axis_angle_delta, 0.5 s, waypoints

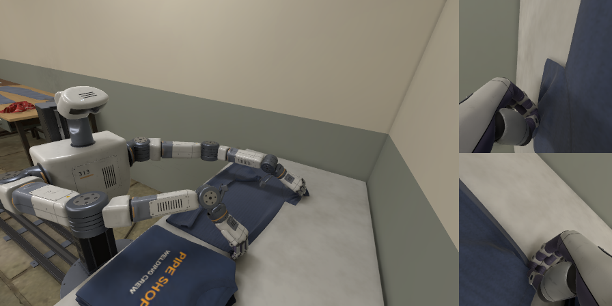R 684 163 16, 1 0 -100, 97 24 1, 0, tips 17 47 119, 21 61 126, 4 59 125, -13 54 122, -28 56 110. L 739 650 12, 24 63 -74, -96 27 -8, 0, tips 15 -56 116, 15 -63 126, 4 -52 122, -13 -53 122, -28 -55 109. Base. Camera 927 -287 615, -50 75 -42, 81 58 8

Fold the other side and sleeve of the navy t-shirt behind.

right position: 0.1 0.1 -0.6; rotation: -0.53 0.85 0.05 0.6; thumb: 0.3 2.7 -1.6; index: -0.1 -2.6 -1.1; middle: 0.1 -1.1 -0.5; ring: 0.0 -0.2 0.0; little: 0.0 -0.2 0.0
left position: 0.1 0.1 -0.6; rotation: -0.02 0.99 0.14 0.6; thumb: 0.5 -1.9 -1.2; index: 0.4 2.8 -1.1; middle: 0.1 0.6 -0.3; ring: 0.0 0.2 0.0; little: 0.0 0.1 0.0
base: 0.0 0.0 0.0
